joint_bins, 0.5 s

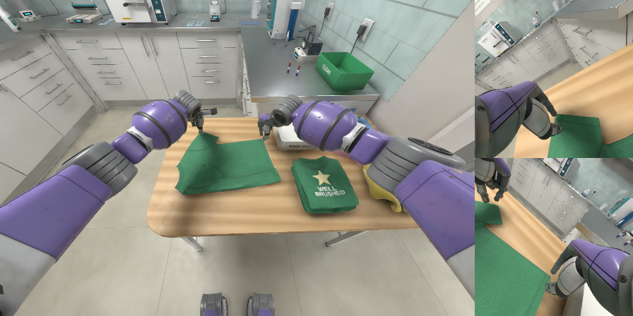R joints 88 28 -75 69 48 -51 34, 656 -112 842, -1 0 -100, 97 24 -1, 9, tips 15 30 124, 16 64 125, 6 44 74, -10 40 66. L joints 83 18 -56 53 28 -61 45, 699 162 836, -1 0 -100, -98 -20 1, 7, tips 15 -31 124, 15 -63 125, 7 -43 74, -10 -41 66. Torso joints 441. Base. Head 0 52. Camera 158 0 1318, 62 0 -78, 0 -100 0

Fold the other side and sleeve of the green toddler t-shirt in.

126 123 129 119 122 129 136 23 129 128 128 128 128 128 128 128 128 128 128 129 130 119 128 110 118 129 142 20 128 128 128 128 128 128 128 128 128 128 128 128 128 128 128 128 128 128
